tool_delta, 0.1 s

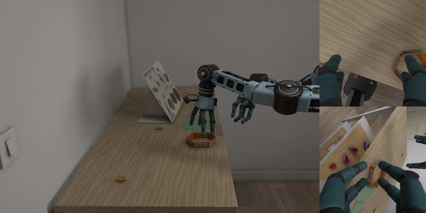R 325 534 1516, -55 63 -55, -44 -78 -45, 19, tips 19 -17 131, 19 18 131, -19 18 131, -19 -18 131. L 139 501 1332, -15 99 -3, -26 -1 96, 112, tips 19 66 131, 19 -66 131, -19 -66 131, -19 66 131. Base. Camera 633, -2 29 96, 100 6 0

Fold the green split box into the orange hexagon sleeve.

R497498500500500500500t500500500r500500500 L500503501500500500500t500500500r500500500 B518475460
